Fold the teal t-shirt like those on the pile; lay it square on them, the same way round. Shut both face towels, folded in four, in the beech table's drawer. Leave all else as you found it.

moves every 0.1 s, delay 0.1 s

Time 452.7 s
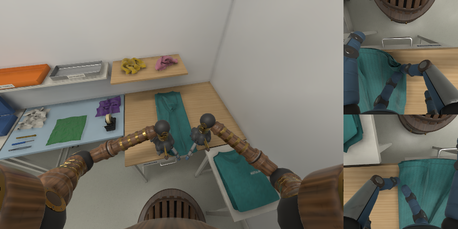C552 R546709350496600504419494558011t500485679i646500657m500515679r355500659e623651275 L488709337500600500443500418000t500511674i616500677m500492672r384500677e393651297 E500552

R499503494503506504500t500496500m500505500 L499503494500504500500
R499504494503506504500t500497500m500504500 L499503494500504500500
R499504494504506503500t500495500m500505500 L499504494500504500500
R499503494504506503500m500504500 L499504494500504499500
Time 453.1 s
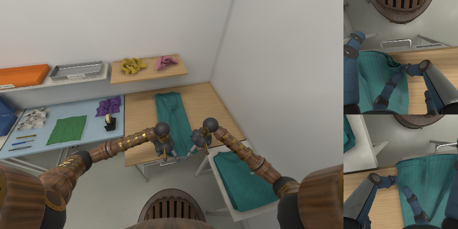C552 R545711348491599509425487564021t500480679i646500657m500520679r355500659e623653267 L488710335500600500438500422000t500511674i616500677m500492672r384500677e392650297 E500552

R499503494504505504500t500495500m500505500 L499503494500505499500
R499503493503505504500m500504500 L500503495500505500500
R500503493503506504500t500495500m500505500 L500503494500504500500
R500503494503506503500 L500503494500504500500
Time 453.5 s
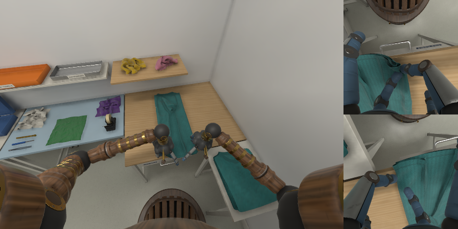C552 R545712346486598515431479570031t500474679i646500657m500525678r355500659e624655259 L488712333500600500432500426000t500511674i616500677m500492672r384500677e390649297 E500552

R499503495503505503500t500496500m500505500 L499503495500504500500
R499503495503505503500t500497500 L499503495500504500500
R499502495503504503500t500496500m500504500 L499503496500503500500
R499502495503504503500e505497491 L500502496500503500500
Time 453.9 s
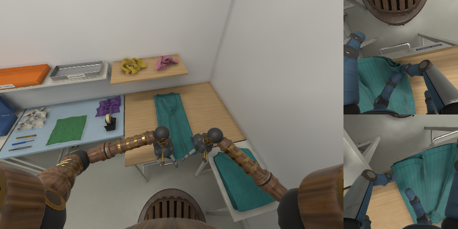C552 R545714344483596521439473574041t500470679i646500657m500530678r355500659e625655251 L488714331500600500428500431000t500511674i616500677m500492672r384500677e389649297 E500552

R499501496e506496496 L500501497
Re503498500 L500500498500501500500
hold
hold
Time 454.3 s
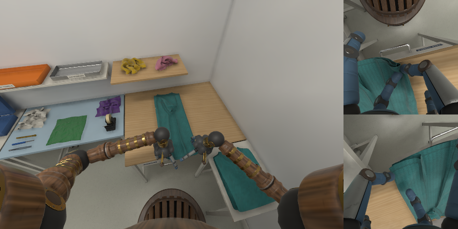C552 R544715343482595525442469576046t500467679i646500657m500532678r355500659e627654249 L488715331500600500426500433000t500511674i616500677m500492672r384500677e389648297 E500552

hold
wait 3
R501501497501500501500e506495500
R502502495t500499500m500502500e512491500
R503502493502501501500e514489499
